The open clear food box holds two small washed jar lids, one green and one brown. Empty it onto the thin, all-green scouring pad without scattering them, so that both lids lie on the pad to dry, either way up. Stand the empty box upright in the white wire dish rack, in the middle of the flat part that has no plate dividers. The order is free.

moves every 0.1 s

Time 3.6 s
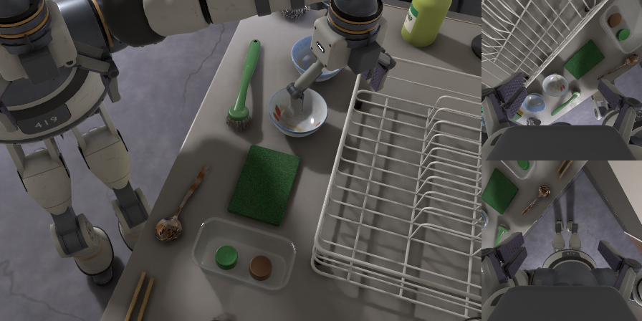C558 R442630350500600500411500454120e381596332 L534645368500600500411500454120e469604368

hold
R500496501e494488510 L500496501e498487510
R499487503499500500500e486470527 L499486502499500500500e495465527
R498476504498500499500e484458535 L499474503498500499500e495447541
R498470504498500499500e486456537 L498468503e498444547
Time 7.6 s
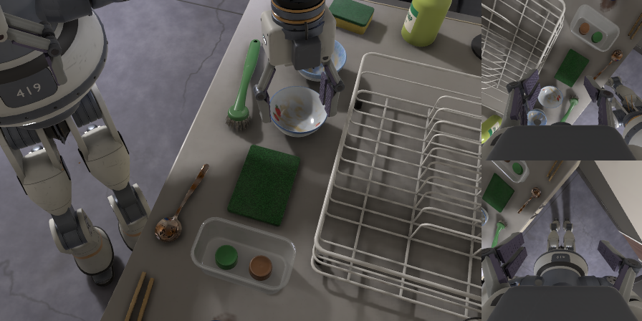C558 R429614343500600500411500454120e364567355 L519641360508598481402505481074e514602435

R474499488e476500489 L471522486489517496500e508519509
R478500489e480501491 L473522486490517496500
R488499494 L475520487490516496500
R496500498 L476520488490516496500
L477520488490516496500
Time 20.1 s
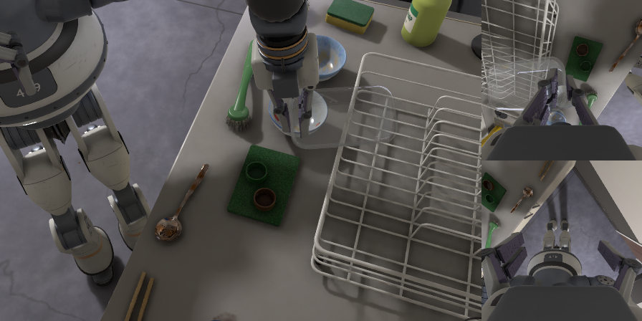C558 R422614340500600500411500454120e356567352 L520651362519598494402519505014e514601433

L516501491491482498500
L517501491491482497500
L517501491492482497500
L518501491492482496500
L518501491493482496500
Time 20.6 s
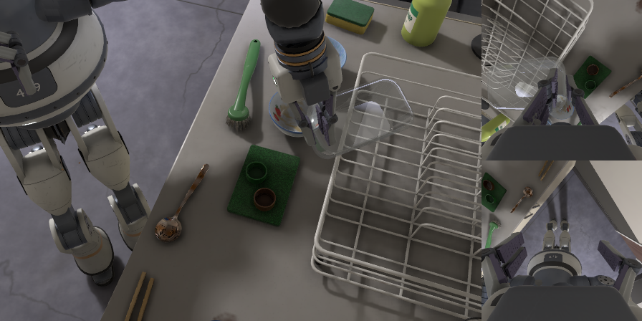C558 R422614340500600500411500454120e356567352 L530652357526595486407521468014e514602432

L519502490493482496500
L519502490494482495500
L520501490494482495500
L520501490494482495500
L520501490495482495500e499499485
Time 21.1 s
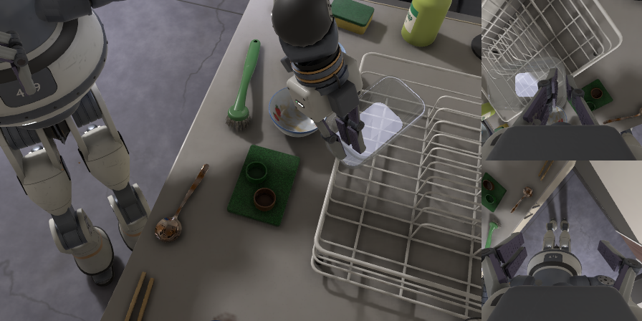C558 R422614340500600500411500454120e356567352 L539653352537592486424522439014e513600427

L520502490495482494500
L520502490496481494500
L520501490496482494500
L521501489497482494500
L520502490497483494500
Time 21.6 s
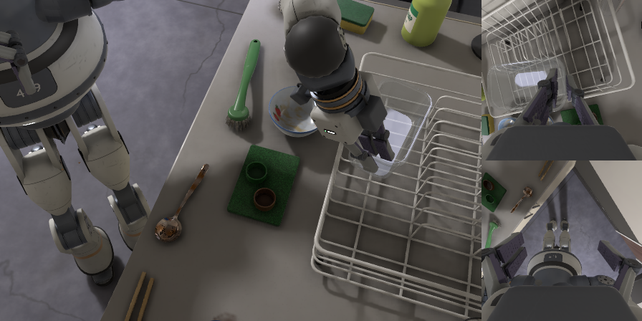C558 R422613340500600500411500454120e356567352 L549654347548587494449523417014e511599417

L513501493498488496500
hold
hold
hold
hold
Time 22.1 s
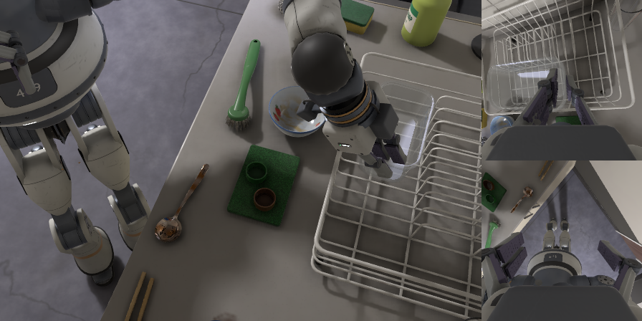C558 R422613340500600500411500454120e356567352 L553654345552585497459523412014e510599413

L500518501502502501500
L500535503503503501500
L500546503
L500542501
L500538501
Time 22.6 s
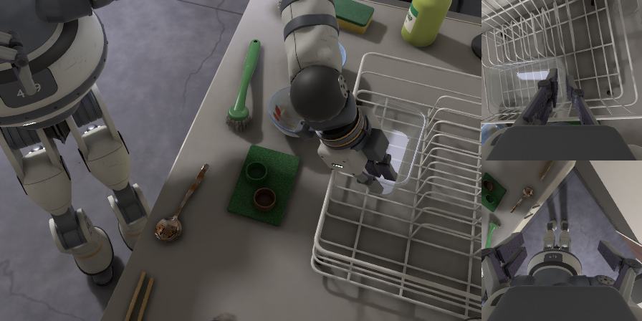C558 R422614340500600500411500454120e356567352 L553669346551586499456525414014e512603411

L499532500
L500526500
L499520500
L500515500
L499511500
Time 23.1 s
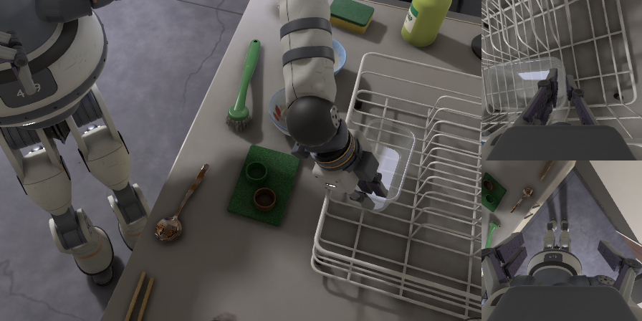C558 R422614340500600500411500454120e356567352 L553682346551586498456524414014e513607409

L500506500
hold
L500501501
Le502504503
hold
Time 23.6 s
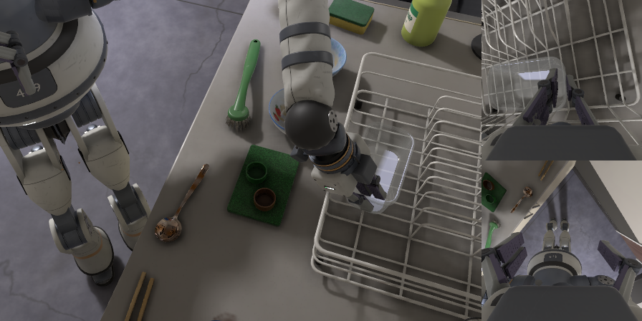C558 R422614340500600500411500454120e356567352 L553683346551586498456524414014e514608409

hold
hold
hold
L500501500500500501524
hold
hold
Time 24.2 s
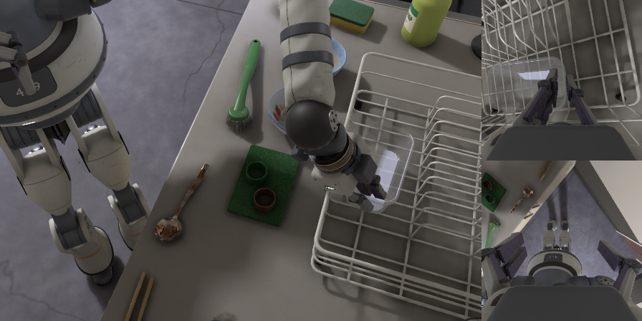C558 R422614340500600500411500454120e356567352 L553683346551586498456524414014e514609409

hold
hold
hold
L500498499
L499493498
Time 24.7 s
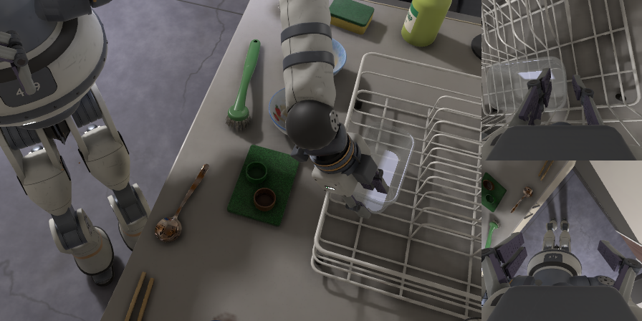C558 R422613340500600500411500454120e356567352 L553683346551586498456524414038e514609409

L498485497
L495471496
R500500500 L491459496500500500532
L483453499
L474455504e492478512
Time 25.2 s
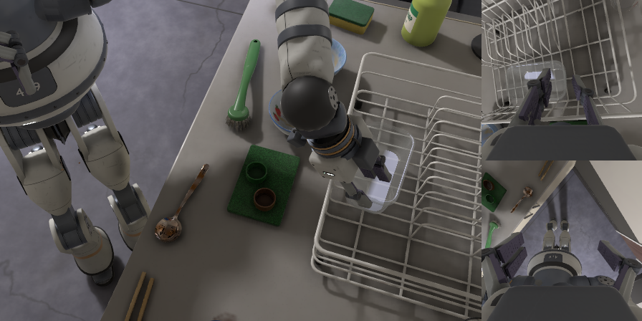C558 R422614340500600500411500454120e356567352 L549669345551586498456524414038e511602411

L467464509e494482514
L466475511
L477486508
hold
L499501501
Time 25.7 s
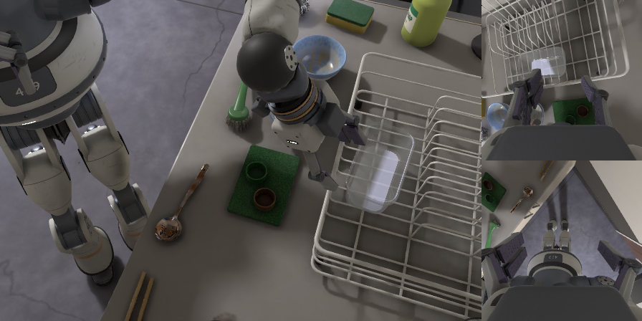C558 R422614340500600500411500454120e356567352 L537657348551586498456524414070e509595416

hold
L500500501500500500500
hold
hold
hold
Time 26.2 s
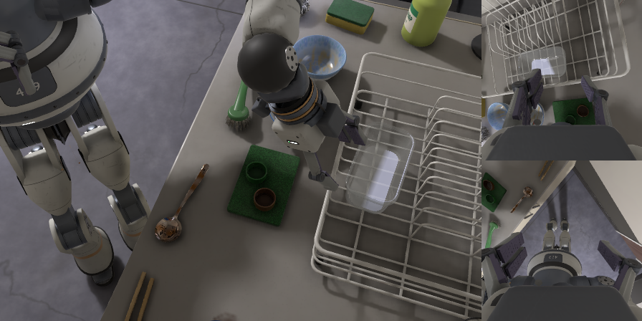C558 R422614340500600500411500454120e356567352 L537657349551586498456524414070e509595416

hold
hold
hold
hold
hold
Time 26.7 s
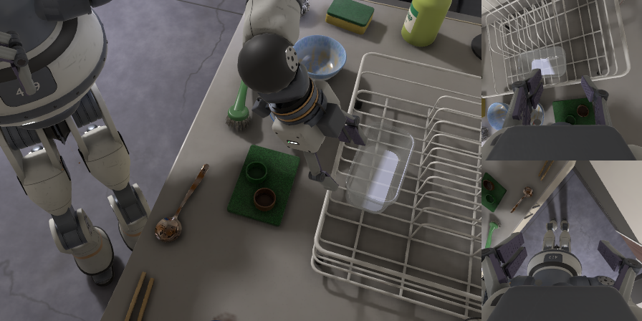C558 R422614340500600500411500454120e356567352 L537657349551586498456524414070e509595416

done
